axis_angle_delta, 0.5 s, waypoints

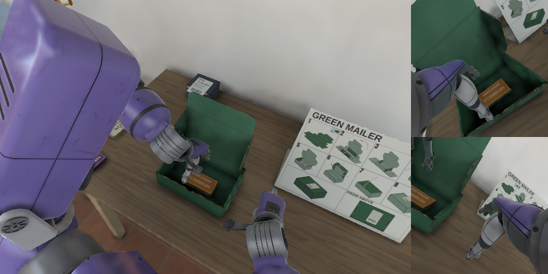R 486 -251 117, 17 5 -98, 95 25 17, 96, tips 15 -12 123, 24 104 125, 6 106 125, -10 40 66. L 468 -16 125, -6 -1 -100, -99 -12 6, 96, tips 15 11 123, 23 -104 125, 6 -104 125, -10 -40 66. Base. Camera 143 -287 788, 51 38 -77, 66 -75 6

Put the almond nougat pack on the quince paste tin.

right position: 0.0 0.0 0.0; rotation: -0.83 0.51 -0.21 0.1; thumb: 0.0 0.0 0.0; index: 0.0 0.2 -0.1; middle: 0.0 0.1 0.1; ring: 0.0 0.0 0.0
left position: -9.7 5.2 2.7; rotation: -0.15 0.50 -0.85 34.0; thumb: 0.0 0.0 0.0; index: 0.0 0.0 0.1; middle: 0.0 0.0 0.0; ring: 0.0 0.0 0.0
base: 0.0 0.0 0.0
